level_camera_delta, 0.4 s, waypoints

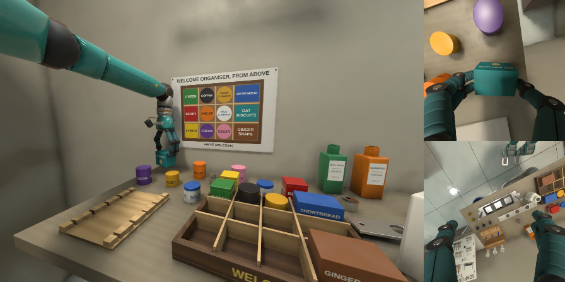R 471 -209 -7, 0 100 1, -76 0 65, 126, tips 0 -75 146, 12 74 147, -12 74 147. L -189 126 570, -1 100 0, -81 -1 58, 65, tips 0 44 145, 12 -39 146, -12 -39 147. Base. Head 40 8. Camera 217, 0 14 99, 100 0 0

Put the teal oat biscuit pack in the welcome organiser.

R500500500500500500500 L581461421499571500485t500479497i500517497m500517497 B500500500
